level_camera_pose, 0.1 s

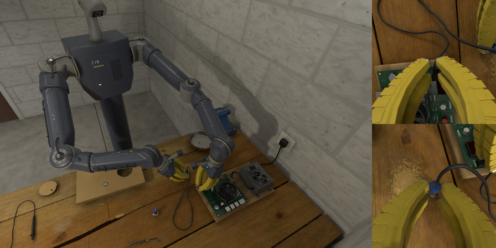R 33 844 565, 70 71 12, 17 0 -99, 16. L 109 815 482, -27 94 -22, -44 8 90, 8. Camera 871, 3 67 74, 100 -4 0
R508711391570571512517500401016 L527704370473594478456508590008

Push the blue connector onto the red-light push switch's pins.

R508711392569571512517500402000 L527704370473594478456508590000
